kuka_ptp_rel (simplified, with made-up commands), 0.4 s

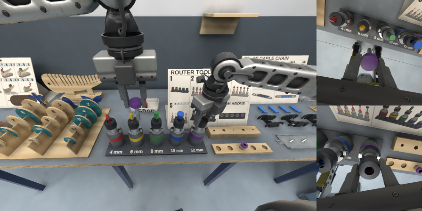R joints 91 65 -86 127 -87 94 -130, 348 -238 152, 0 0 -100, 21 -98 0, 41. L joints 114 15 -86 101 -65 96 -100, 345 -4 287, 0 0 -100, -14 -99 0, 33. Torso joints 434. Base. Camera 123 -18 464, 73 -16 -66, -21 -98 0

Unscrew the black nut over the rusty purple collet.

R: PTP_REL {A1 -1.37, A2 0.06, A3 1.58, A4 -0.09, A5 -0.34, A6 0.35, A7 -29.98}
R: GRIP(31.0)
L: PTP_REL {A1 0.00, A2 -0.05, A3 0.00, A4 -0.07, A5 0.00, A6 0.02, A7 -0.02}
L: GRIP(22.9)
